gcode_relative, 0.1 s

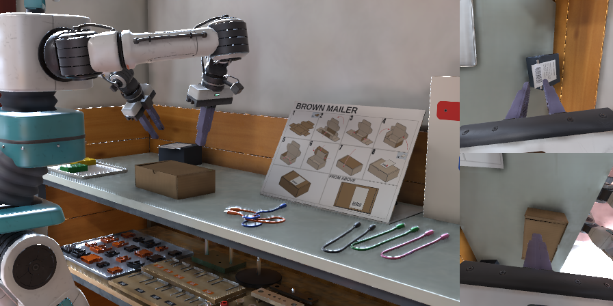R 503 -95 159, 3 34 -94, -100 4 -2, 0. L 630 285 140, 64 16 -75, 73 19 66, 32. Base. Camera -577 -1350 393, 68 72 -16, 72 -69 0

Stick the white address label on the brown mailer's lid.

T2 G91 G1 X5.6 Y1.5 Z-6.5 A0.0 B-0.2 C0.1 S31.7
